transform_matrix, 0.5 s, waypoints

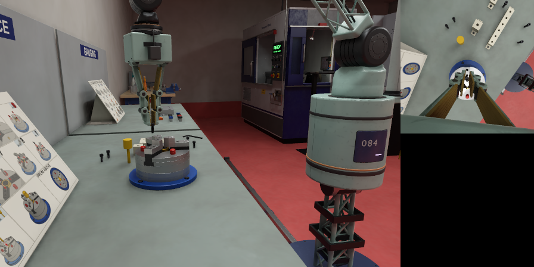R 141 -780 175, -1 -1 -100, -37 93 0, 11. Camera 977 -755 307, -96 15 -22, 15 99 -1
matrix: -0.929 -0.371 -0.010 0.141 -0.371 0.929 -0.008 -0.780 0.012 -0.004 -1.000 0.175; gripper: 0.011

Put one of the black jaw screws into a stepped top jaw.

matrix: -0.929 -0.371 -0.002 0.142 -0.371 0.929 0.004 -0.778 0.000 0.005 -1.000 0.165; gripper: 0.000
